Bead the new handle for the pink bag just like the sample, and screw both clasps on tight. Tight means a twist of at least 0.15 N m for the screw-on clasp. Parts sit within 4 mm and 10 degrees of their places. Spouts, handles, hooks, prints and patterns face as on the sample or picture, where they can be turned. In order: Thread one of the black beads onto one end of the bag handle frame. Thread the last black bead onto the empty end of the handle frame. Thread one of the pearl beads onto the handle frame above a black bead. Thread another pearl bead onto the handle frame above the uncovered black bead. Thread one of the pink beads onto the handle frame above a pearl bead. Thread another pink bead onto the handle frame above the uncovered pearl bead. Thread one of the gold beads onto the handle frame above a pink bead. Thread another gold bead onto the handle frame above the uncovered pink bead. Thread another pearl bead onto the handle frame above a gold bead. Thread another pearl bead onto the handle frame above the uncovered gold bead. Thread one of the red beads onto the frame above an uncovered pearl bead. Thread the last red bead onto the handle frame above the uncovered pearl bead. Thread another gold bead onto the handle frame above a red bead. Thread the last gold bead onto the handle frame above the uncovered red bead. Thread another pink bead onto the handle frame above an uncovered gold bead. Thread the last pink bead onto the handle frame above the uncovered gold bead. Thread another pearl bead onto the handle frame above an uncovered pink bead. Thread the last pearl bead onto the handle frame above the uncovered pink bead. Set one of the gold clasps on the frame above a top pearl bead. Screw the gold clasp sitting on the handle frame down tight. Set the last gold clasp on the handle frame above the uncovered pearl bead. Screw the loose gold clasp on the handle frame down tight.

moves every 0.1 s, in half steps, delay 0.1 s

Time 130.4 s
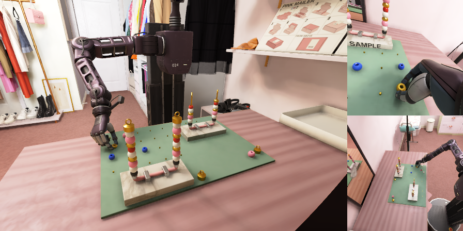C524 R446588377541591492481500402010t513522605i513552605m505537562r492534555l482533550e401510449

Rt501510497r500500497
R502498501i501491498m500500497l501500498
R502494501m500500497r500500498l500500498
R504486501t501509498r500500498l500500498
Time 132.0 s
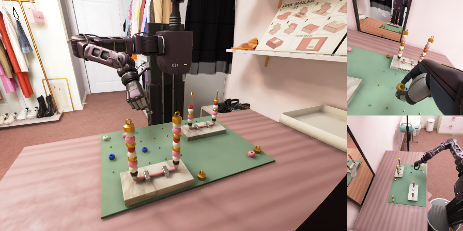C524 R483555390541591506516499401009t513523604i513552606m505538552r491534548l482535543e403506445

R591442531502476501500
R593444530500478500500
R593448530500482500500
R592454530501484498500
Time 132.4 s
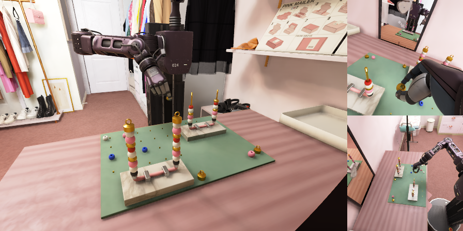C524 R501544396539591513531500405009t513523604i513552606m505538552r491535547l482535543e412502434

R589462531500484500500
R578476526500486500500e554476457
R557490518500490500500e542482469
R534498511
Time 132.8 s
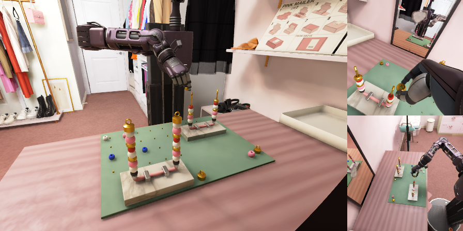C524 R516539401538591517540500408009t513523604i513552606m505538552r491535547l482535543e423498425

hold
hold
R501500503
hold
R502502501
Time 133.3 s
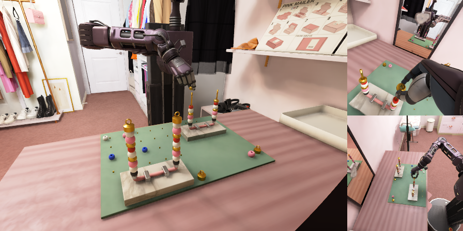C524 R518539402538591517540500408009t513523604i513552606m505538552r491535547l482535543e424497424

R502508501
R502516501
R504522501
R504530501
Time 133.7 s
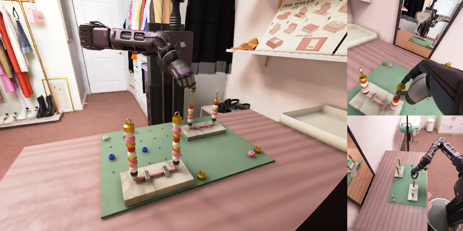C524 R518542402538591517540500408009t513523604i513552606m505538552r491535547l482535543e424499424

R502544501
R502554501
R501552503
R501540503
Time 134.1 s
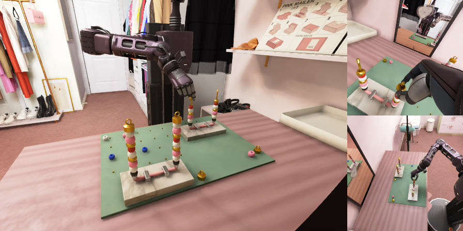C524 R518552402538591517540500408009t513523604i513552606m505538552r491535547l482535543e425503423

R501520503
hold
hold
R500500500t500507499i501493498r500501500
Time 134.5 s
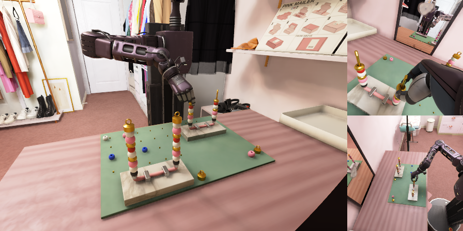C524 R518555402538591517540500408009t513523604i513552606m505538552r491535547l482535543e425505423

R500502500t500502499i500498499
Rt500499500i500501500r500499500
R497502501t500497500i500503500r500499500
R486502492t500495500i500505500
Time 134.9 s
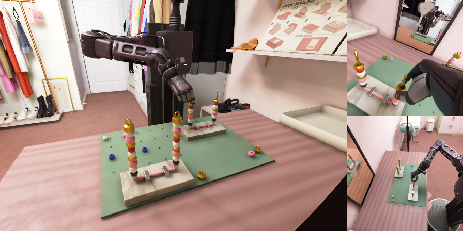C524 R518555401538591517540500408012t513521604i513554606m505538552r492535547l482535543e425505423

R478504480499500502500t500491500i500511500m500499504r500500503l500499503
R480512458498502506500t500495500i500509500r500499503
R496520440497504507500t500498500i500505500m500500505r500499506l500499503e520492488
R528532429496508511500m500500505
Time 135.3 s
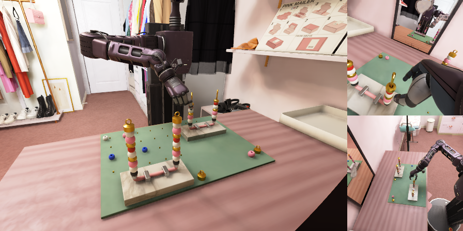C524 R514558394536592516539500408023t513515604i513563606m505537556r492534551l481534546e424505423

R560536429493512512500m500500505l501498503
R585540441495514513500m500499504r500500502
R598540453496516511500
R603538461496518509500r500500501l500500501
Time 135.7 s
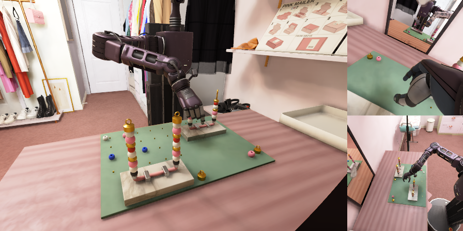C524 R529565381529595510531501405022t513515604i513563606m505536562r492533555l482532549e444507413

R605538464494520509500m500500501l500500501
R606538464496522509500e632524485
R606538466496522509500e639526497
R602536469497522507500e638528509
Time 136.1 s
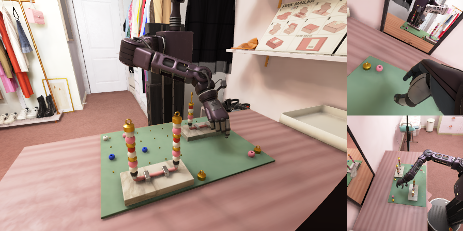C524 R546572374525597506519501402022t513515604i513563606m505536562r492534555l482532550e464511410

R595536473498520506500e629532521
R573524479498514506500
R550516487499508504500
R526506495497504501500
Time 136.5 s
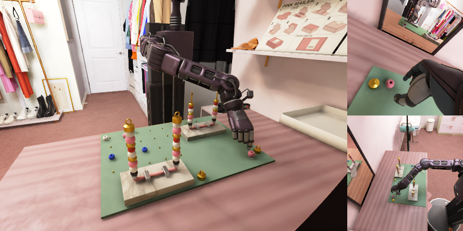C524 R564579368520598502508501400022t513515604i513563606m505536562r492534555l482532550e492517414

hold
R501500503
hold
R501500503
R504504501
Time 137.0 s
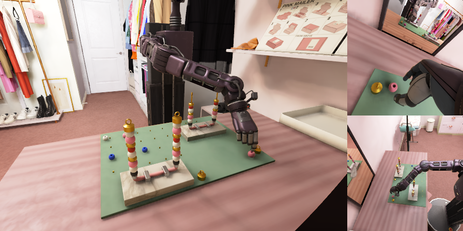C524 R565579367520598501507500400022t513515604i513563606m505536562r492534555l482532550e493517415

R509510499
R513520499
R516530498
R513532499
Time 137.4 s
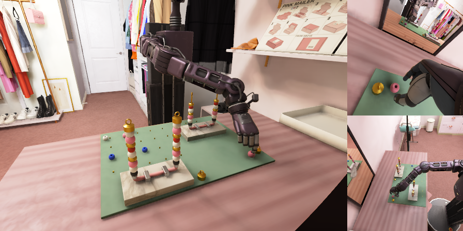C524 R567582367520598502507500400022t513515604i513563606m505536562r492534555l482532550e497520417

R508528501
R504518501
hold
hold
